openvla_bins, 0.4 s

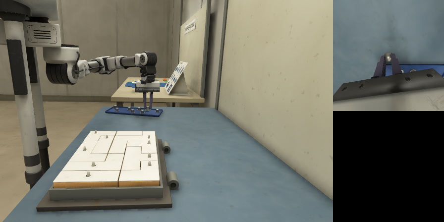R -91 -25 1061, -3 97 25, -100 -1 -9, 16. Base. Camera 316, 3 -97 -25

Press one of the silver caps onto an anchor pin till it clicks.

118 137 47 128 128 128 0 128 128 128
